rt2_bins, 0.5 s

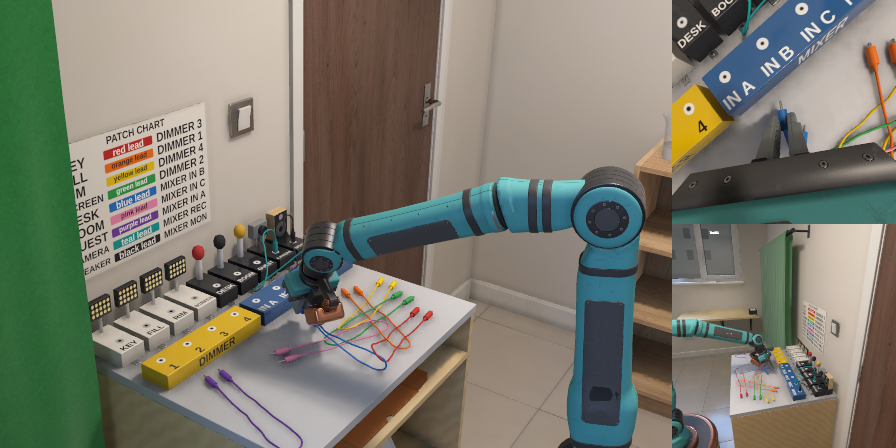R 619 347 48, 48 -4 -88, -9 -100 0, 11. Camera -710 1126 949, 76 -50 -41, -54 -84 2

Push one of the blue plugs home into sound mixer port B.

0 95 122 187 133 167 71 255
